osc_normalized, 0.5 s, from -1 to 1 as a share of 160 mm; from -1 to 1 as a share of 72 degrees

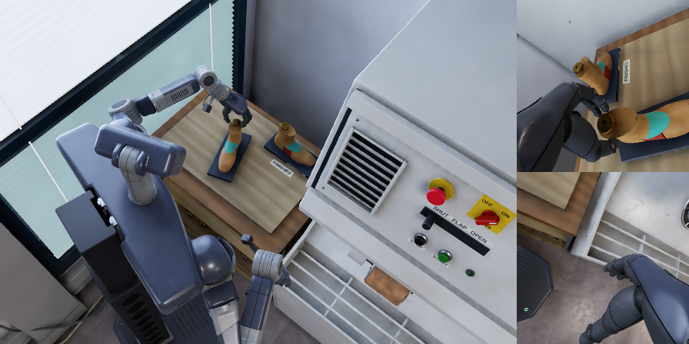R 222 -270 239, -42 0 -91, 91 0 -42, 96, tips 15 -12 123, 21 106 124, 4 106 125, -13 107 122, -28 104 102. L 528 309 169, 0 1 -100, -69 73 0, 42, tips 16 -18 124, 24 -76 125, 6 -76 125, -10 -41 62, -22 -40 56. Base. Camera -112 -570 1666, 33 38 -86, 81 -59 6

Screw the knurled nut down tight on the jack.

[0.000, 0.000, 0.000, 0.000, 0.000, 0.000, -1.00, 0.000, 0.000, 0.000, 0.000, 0.000, 0.000, 0.000, 0.000, 0.000, 0.000, 0.000, 0.000, 0.000, 0.000, 0.000, -0.002, -0.003, 0.005, -0.005, -0.003, 0.625, 0.33, -0.009, -0.033, 0.000, 0.000, 0.027, -0.001, -0.001, 0.038, 0.000, 0.001, 0.002, 0.012, 0.000, -0.001, 0.013, 0.000, 0.000, 0.000]
